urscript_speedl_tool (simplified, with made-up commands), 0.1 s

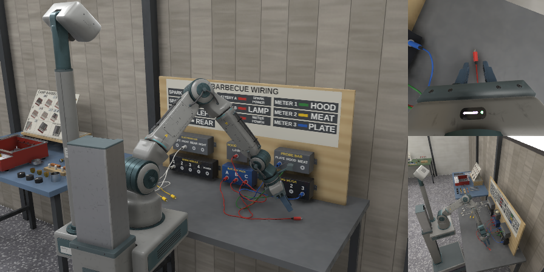R 326 712 1508, 52 85 -4, -8 0 -100, 32. Camera 773, 0 27 96, 100 2 0

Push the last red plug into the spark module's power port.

speedl(in_tool([0.008, -0.002, 0.042, 0.00, 0.00, 0.00]), a=5)
rq_move(180)
